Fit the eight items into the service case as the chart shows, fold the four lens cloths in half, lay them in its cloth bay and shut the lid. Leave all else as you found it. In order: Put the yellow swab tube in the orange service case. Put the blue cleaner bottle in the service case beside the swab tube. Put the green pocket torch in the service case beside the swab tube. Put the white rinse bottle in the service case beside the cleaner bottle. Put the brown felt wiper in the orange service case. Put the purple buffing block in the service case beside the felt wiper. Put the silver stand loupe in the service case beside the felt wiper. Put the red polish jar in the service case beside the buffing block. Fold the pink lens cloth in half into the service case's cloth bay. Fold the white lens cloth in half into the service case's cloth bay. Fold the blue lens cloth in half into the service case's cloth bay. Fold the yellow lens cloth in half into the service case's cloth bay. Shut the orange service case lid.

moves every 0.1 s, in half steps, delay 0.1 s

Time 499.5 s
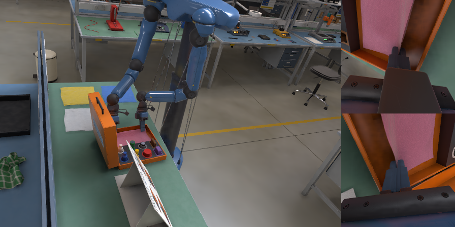C534 R467786588517590459541456420002e483703681 L511786610517590460459543580003e578712638

hold
hold
hold
R500500500500498500515 L502498501500500500515
hold
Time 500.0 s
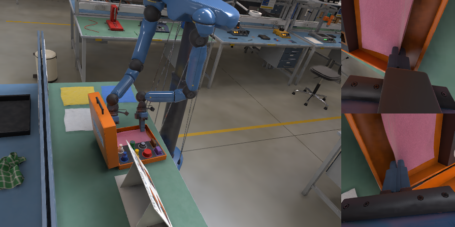C534 R467786588517590460541457420002e483703681 L510787610517590460459543580003e577712638

hold
hold
hold
hold
R502498501
hold
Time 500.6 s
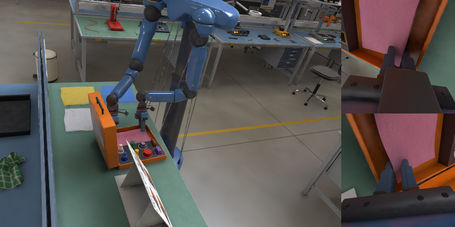C534 R466787588517590460541457420017e483703681 L511786610517590460459543580018e578712638

L500498500
R499498502
R498494503 L499496502
R500492504 L498490503
R498488506 L496484507
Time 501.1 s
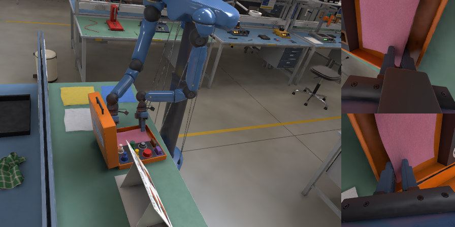C534 R466786588517590460541457420017e483703681 L510786611517590460459543580018e578712638

R496480507 L496482510
R495476511 L498480511
R494474513 L497474512
R494472513 L494472513
R494470513 L494470513
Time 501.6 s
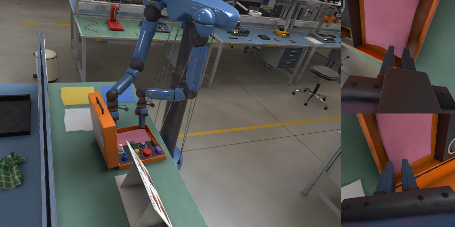C534 R465780591517590460541456420017e484705686 L509780614517590460459543580018e578712638

R497474512 L495472511
R497478508 L496478510
R498488506 L497486505
hold
R500498500
